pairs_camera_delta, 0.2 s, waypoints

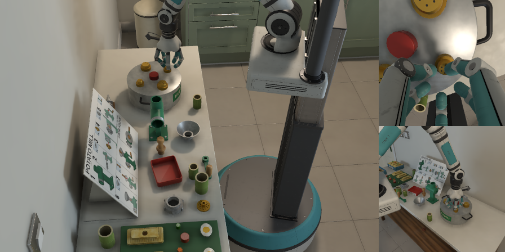R -88 -278 2015, 0 71 71, 97 -17 18, 38, tips 0 -26 146, 23 -12 146, 17 22 146, -17 22 146, -25 -9 146. Base. Camera 1380, 1 -71 -71

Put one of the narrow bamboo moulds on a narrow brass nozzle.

position x=+37 y=+19 z=-34 rotation rx=+0.1 ry=-10.9 rz=-11.0 grip=+19 thumb thumb_x=+0 thumb_y=-11 thumb_z=+0 index index_x=+12 index_y=-1 index_z=+1 middle middle_x=+6 middle_y=+9 middle_z=+0 ring ring_x=-6 ring_y=+9 ring_z=+0 little little_x=-11 little_y=-3 little_z=+0 | base forward=+0 left=+0 turn_left=+0.0
